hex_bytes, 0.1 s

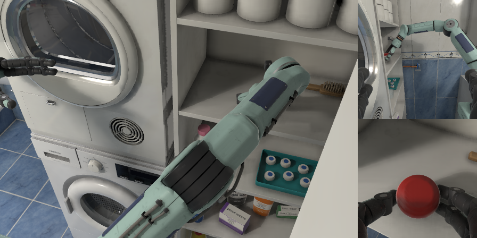R 240 719 855, -1 77 63, 100 -1 2, 54, tips 0 -39 177, 15 37 178, -15 38 178. L -415 601 800, 95 7 -32, -32 -4 -95, 152, tips 0 92 177, 15 -91 178, -15 -91 178. Camera 763, -1 68 73, 100 1 0

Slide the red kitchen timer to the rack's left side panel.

8406EB83B8777E9775BE1800800800800800800800800800800800800800800800000800800800800800800800800800
